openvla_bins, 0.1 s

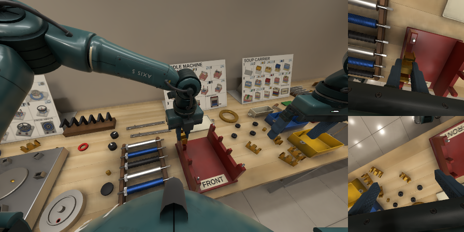R 349 54 340, 0 75 66, -100 0 -1, 110. L 32 74 432, 0 75 67, 97 -17 19, 19. Base. Head 0 42. Camera 490, 0 -74 -67

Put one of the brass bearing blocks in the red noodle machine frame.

128 128 128 128 128 128 255 128 128 130 128 128 128 0 128 128 128 128 128
